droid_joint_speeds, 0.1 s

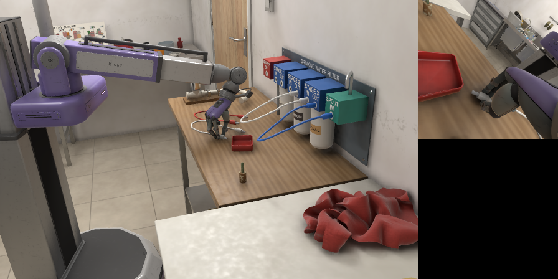R joints -14 77 166 -19 -109 155, 592 61 815, 4 -5 -100, -77 -63 0, 13, tips 15 34 122, 24 61 122, 6 62 123, -9 32 78, -19 32 71. Torso joints 660. Base. Camera 682 -1296 1415, -9 91 -41, 100 7 -6

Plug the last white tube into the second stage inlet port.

[0.00, 0.00, 0.000, 0.00, 0.00, 0.00, 0.85, 0.000, 0.012, -0.003, 0.000, 0.000, 0.000, 0.000, 0.000, 0.000, 0.000, 0.000, 0.000, 0.000, 0.000, 0.000, 0.000, 0.000, 0.000, 0.00]
